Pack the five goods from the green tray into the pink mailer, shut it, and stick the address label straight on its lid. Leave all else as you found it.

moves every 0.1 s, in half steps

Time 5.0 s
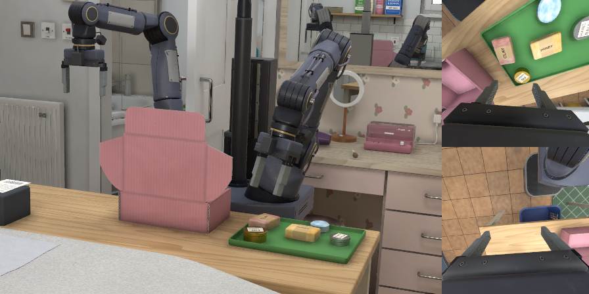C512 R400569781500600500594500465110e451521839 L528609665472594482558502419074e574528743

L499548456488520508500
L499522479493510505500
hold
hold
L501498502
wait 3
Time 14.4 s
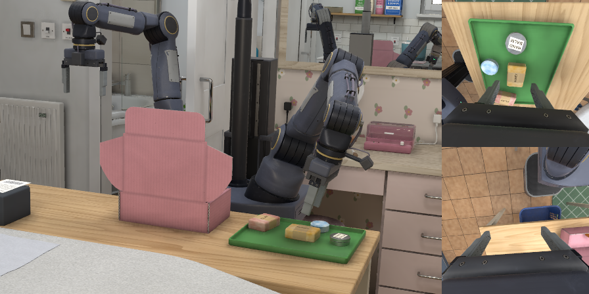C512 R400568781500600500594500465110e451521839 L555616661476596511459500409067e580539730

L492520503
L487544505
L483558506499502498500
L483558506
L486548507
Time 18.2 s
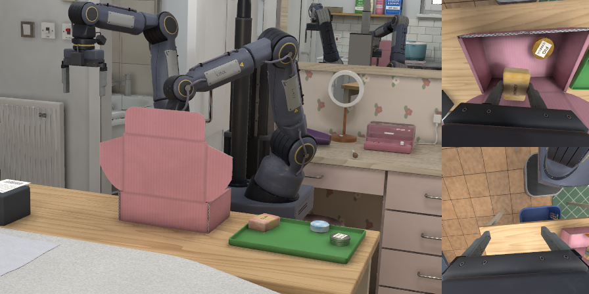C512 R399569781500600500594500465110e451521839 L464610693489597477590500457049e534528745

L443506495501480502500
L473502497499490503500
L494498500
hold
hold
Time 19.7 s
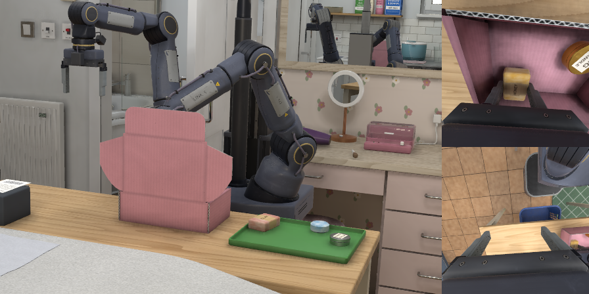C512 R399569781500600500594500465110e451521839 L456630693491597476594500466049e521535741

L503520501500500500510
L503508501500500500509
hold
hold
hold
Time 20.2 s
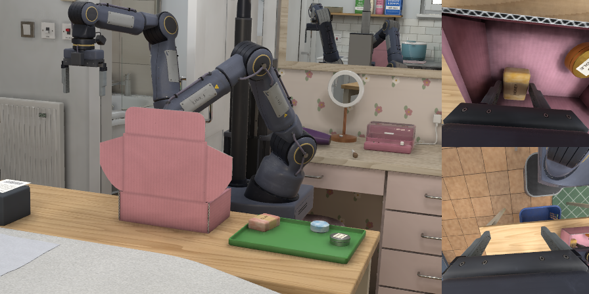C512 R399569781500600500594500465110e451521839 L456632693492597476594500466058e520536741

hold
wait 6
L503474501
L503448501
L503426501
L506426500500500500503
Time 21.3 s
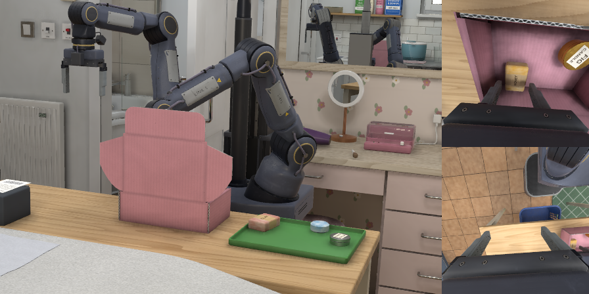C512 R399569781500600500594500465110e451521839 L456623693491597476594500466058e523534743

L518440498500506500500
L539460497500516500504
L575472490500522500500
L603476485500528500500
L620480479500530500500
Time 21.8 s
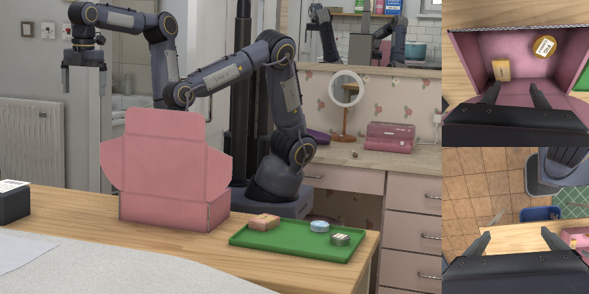C512 R399569781500600500594500466110e451521839 L470613691488597477588500453062e539528744

L623484475500528500504
L622490472500528500500
L619492470500528500500
L620494468502528499500
L620498466502528499500
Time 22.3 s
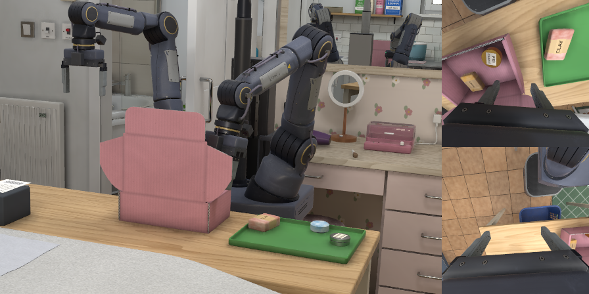C512 R399569781500600500594500465110e450521839 L501610682482597481573500431066e563525746

L619502464499528498500
L616504463499528498500
L619506460500528500500
L619508458500528500500
L619508458499530498500
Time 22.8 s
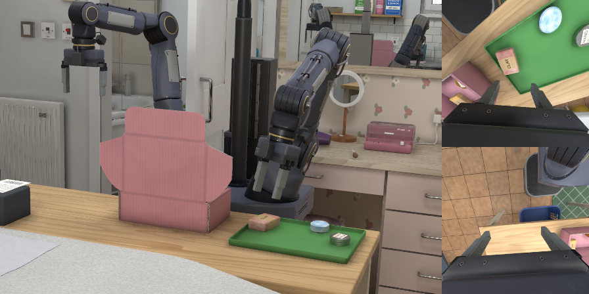C512 R400569781500600500594500465110e450521839 L532611672478597487553501415066e574527747

L617510458499530498500
L617512458498530501500
L616514461498528501500
L618512462499528498500
L609512466499528498500
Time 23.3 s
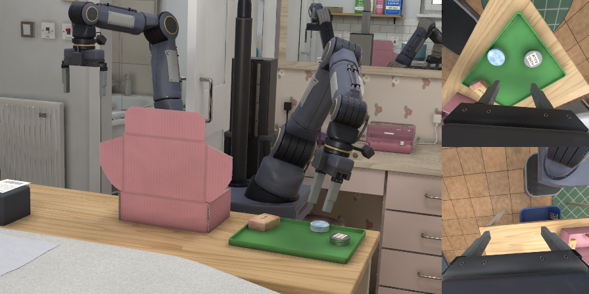C512 R400568781500600500594500465110e450521839 L563615660475597493530500404066e581533739

L586508474500522500500
L560506483500514500500
L531502493497508499500
hold
hold
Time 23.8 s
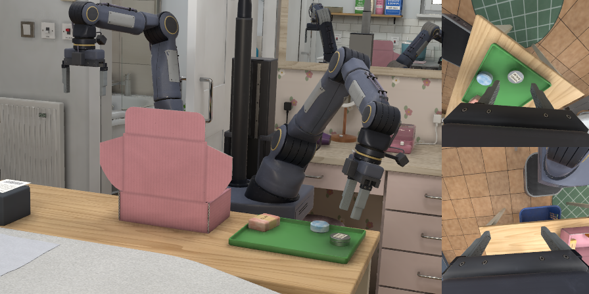C512 R400568781500600500594500465110e451521839 L577616656474597495518500402066e585538734

hold
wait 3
L498498501
hold
L499498503
hold
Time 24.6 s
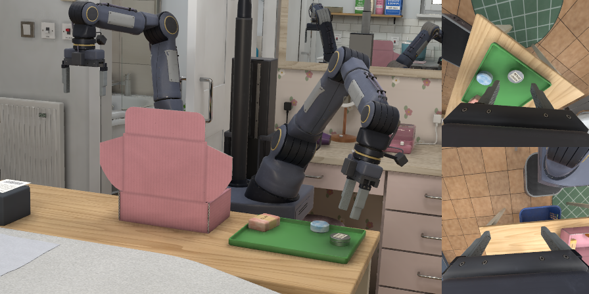C512 R400568781500600500594500465110e451521839 L576616656475597495518500402066e585538734

hold
L493520498
L486542496
L482560498502502499500
L482560498
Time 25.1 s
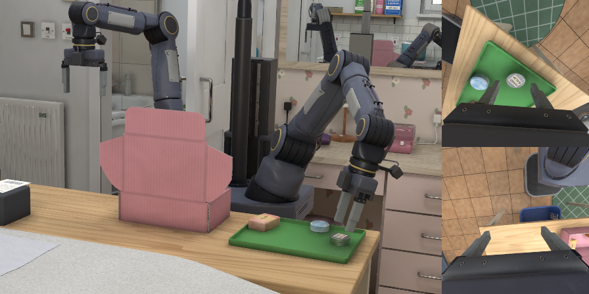C512 R400568781500600500594500465110e450521839 L573626655475597496517500401066e584540731

L485550499
L490532501
L496516501
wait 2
L499498503500500500475
hold
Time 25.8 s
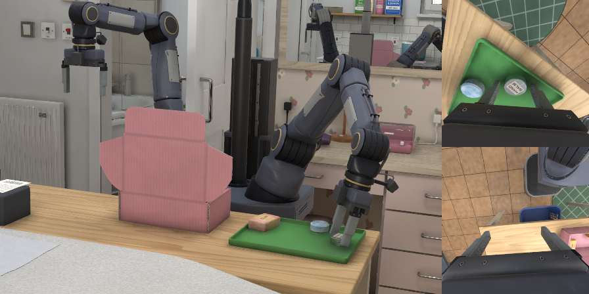C512 R400568781500600500594500465110e451521839 L572632655475597496517500401066e584542728

hold
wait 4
L501498502500500500494
hold
hold
L500478500
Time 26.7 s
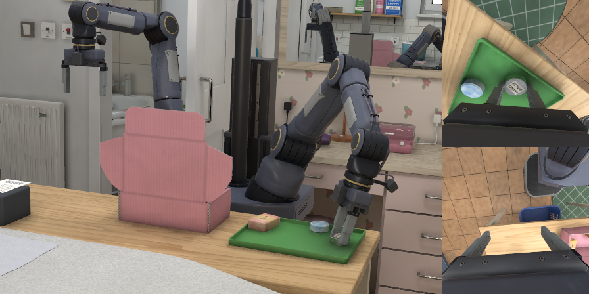C512 R400568781500600500594500465110e451521839 L572632655475597496517501401046e584542728

L496460501498498501500
L482452509498490501500
L460458518500480500500
L430458529500472500500
L406460540500470500500
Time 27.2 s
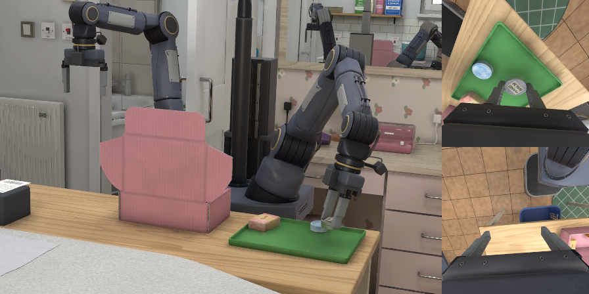C512 R400568781500600500594500465110e451521839 L564622658476597492529500404046e581535735

L393462546501470502500
L392466549501470502500
L395470550500470500500
L393472553500470500500
L393474553500472500500
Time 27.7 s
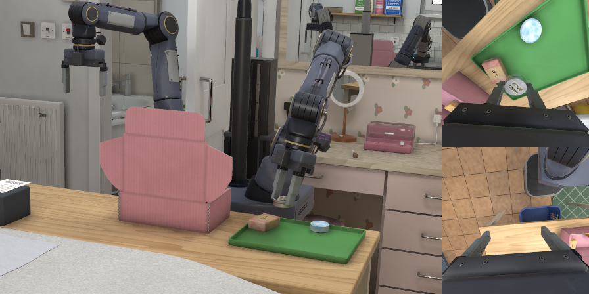C512 R400569781500600500594500465110e450521839 L536614670479597486554500416046e574527746

L394478555501472502500
L394480555501472502500
L393482557503472501500
L394486559502472499500
L394490559500472500500
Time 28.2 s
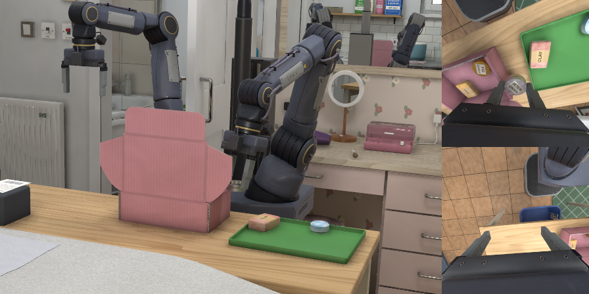C512 R400569781500600500594500465110e450521839 L508609685483597482573500432046e567524750

L395494556500472500500
L395498556501472502500
L394502555501474502500
L392502555501474502500
L396504554500474500500
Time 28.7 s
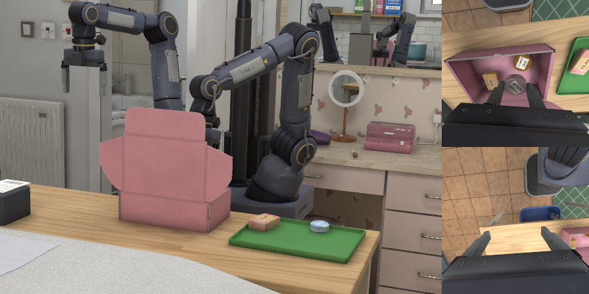C512 R399569781500600500594500465110e450521839 L480609699488597478587500451046e550524749

L402506552498474501500
L423506540499480503500
L450504526501488502500
L476500515501494502500
hold
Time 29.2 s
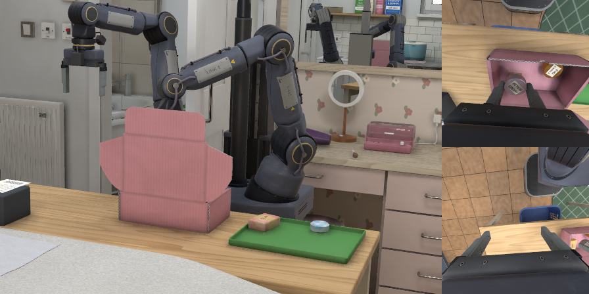C512 R399569781500600500594500465110e450521839 L462611709491597476594500465046e535526751

L503498501
hold
hold
hold
L504498501
hold
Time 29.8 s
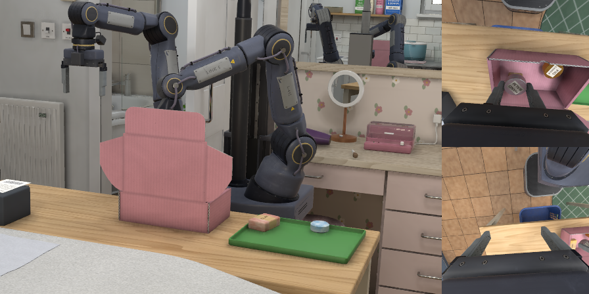C512 R399569781500600500594500465110e450521839 L462611709491597476594500465046e535526751

L504498501
hold
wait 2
L504518505500498500500
L503540509
L503562509
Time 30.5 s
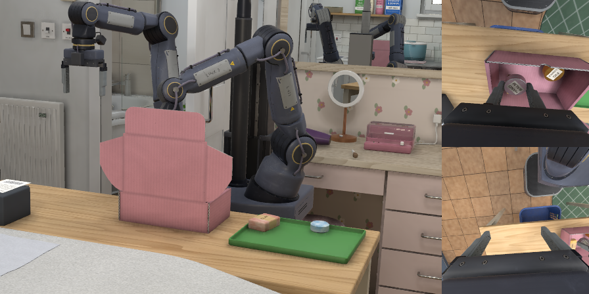C512 R399569781500600500594500465110e450521839 L462615709491597476594500466046e534526750

L502570506
L503568503
L503556501
L503542501
L503528503500500500510
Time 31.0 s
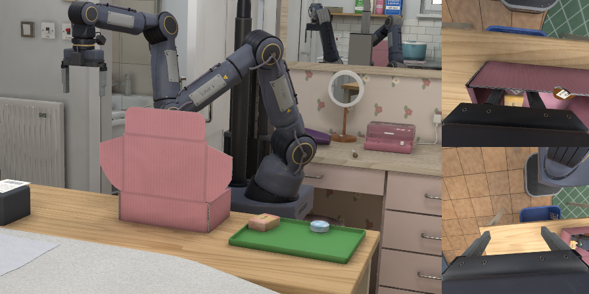C512 R399569781500600500594500465110e450521839 L462631710491597476594500466046e527529748

L503512501500500500509
L503504501
hold
hold
hold
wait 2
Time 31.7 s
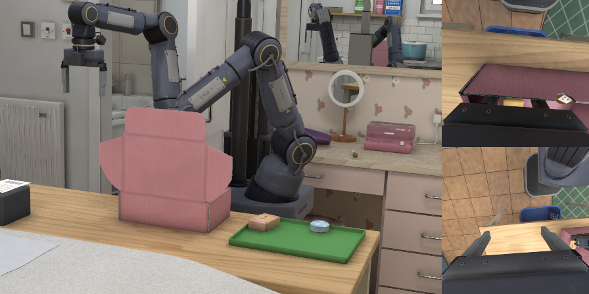C512 R399569781500600500594500465110e450521839 L463633710491597476594500466055e527530748

L501474502
L501448502
L501426502498500501500
L504422501500500500503
L512434498500500500500
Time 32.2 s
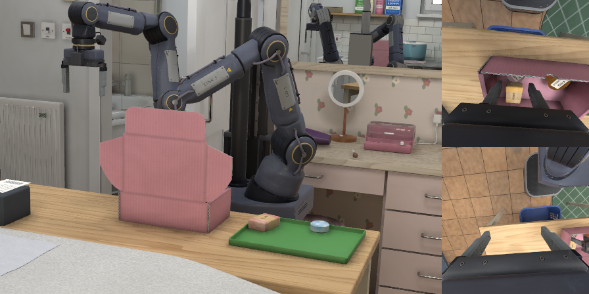C512 R399569781500600500594500465110e451521839 L463619710491597476594500466055e532527750

L525454493500500500509
L555468482500502500500
L586476474500502500508
L608482470500504500500
L617486471500504500503
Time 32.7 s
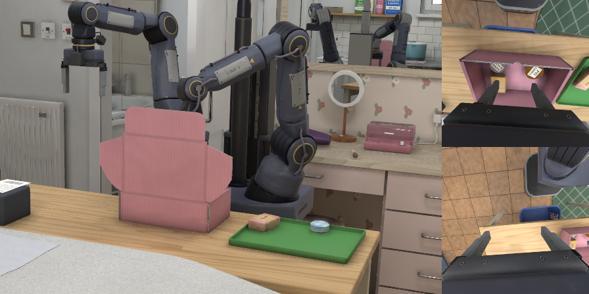C512 R399569781500600500594500466110e450521839 L479611704491597476593500464069e548523752

L620490474500504500500
L619492477500504500500
L620494479499504498500
L620494479499504498500
L622496478500506500500
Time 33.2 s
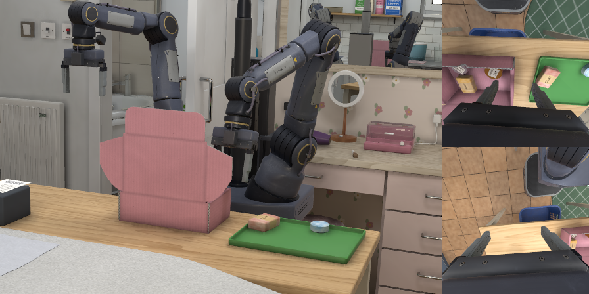C512 R400569781500600500594500465110e450521839 L510609698490597476592500461072e570521759

L619498477500506500500
L621502476499506498500
L620506474499506498500
L618512469499506498500
L613516464500506500500
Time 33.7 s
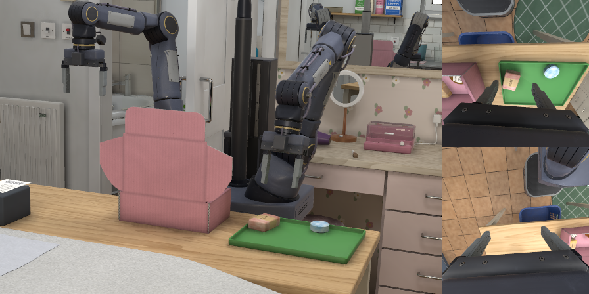C512 R400568781500600500594500465110e450521839 L541611690488597477590500455072e581522768

L611520461500508500500
L605522461499508498500
L580520467
L555514476499502498500
L528506488500502500500
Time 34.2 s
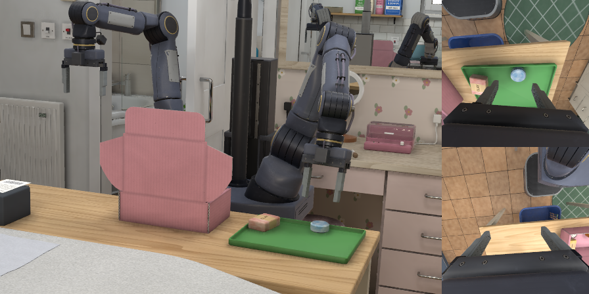C512 R400568781500600500594500465110e450521839 L564616681487597477587500451072e580523763

L509500497
hold
hold
hold
L501500502
L497512499
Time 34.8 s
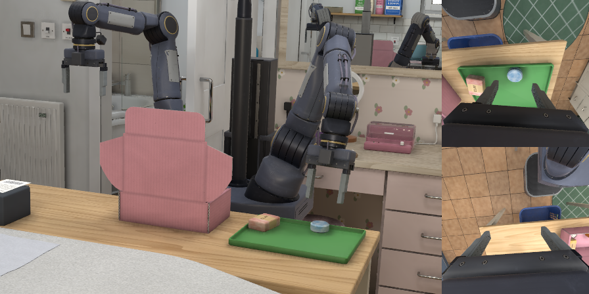C512 R400568781500600500594500465110e450521839 L566616680487597478587500451072e580523762

L494534496
L490554491
L491562486
L492558488
L495542491
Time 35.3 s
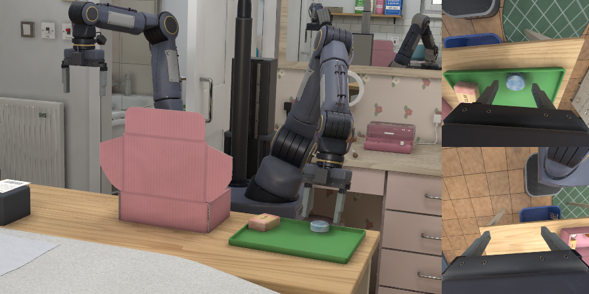C512 R400569781500600500594500465110e450521839 L563629677487597478587500451072e576525753

L497526497
hold
hold
hold
L500498500500502500469
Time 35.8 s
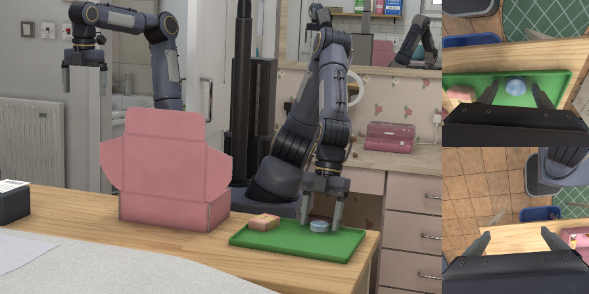C512 R400569781500600500594500465110e450521839 L563632677487597478587500451072e575525750

hold
hold
hold
hold
hold
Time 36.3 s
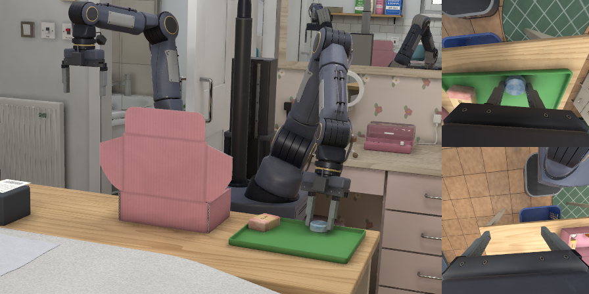C512 R400569781500600500594500465110e450521839 L563632677487597478587500450045e575526750

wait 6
L499500503
hold
hold
hold
L501478502
L496456506500504500500
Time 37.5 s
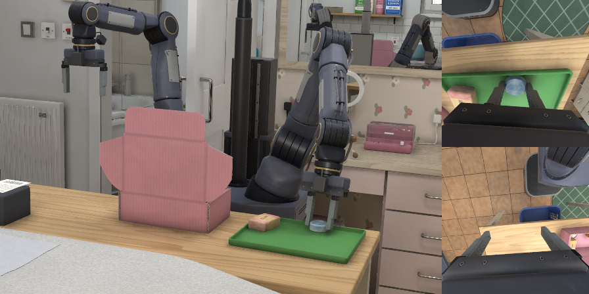C512 R400569781500600500594500465110e450521839 L563631677487597478587500450045e576525751

L474444511498516501500
L450448520500528500500
L417450529500540500500
L393454534500546500500
L377460537500550500500
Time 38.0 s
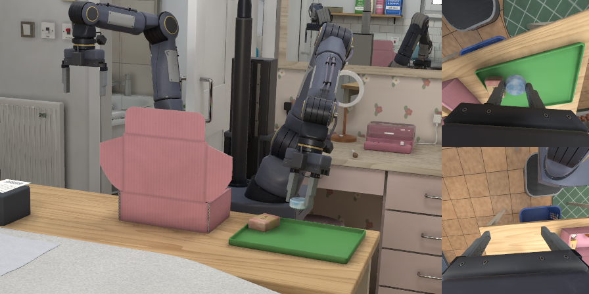C512 R400568781500600500594500465110e450521839 L547618682482597482570500429045e577523759

L374464534500550500500
L375470532500548500500
L375474532500548500500
L373478530501550502500e455502469
L373484530501552502500
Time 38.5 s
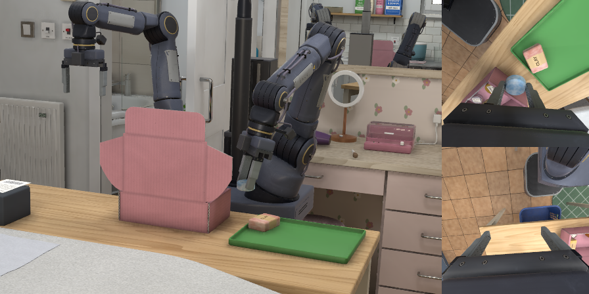C512 R400569781500600500594500465110e450521839 L513610691476597492531499405045e570523754

L374490528500552500500
L375496530500554500500
L375504532501554502500
L385508530501550502500
L411508525501540502500
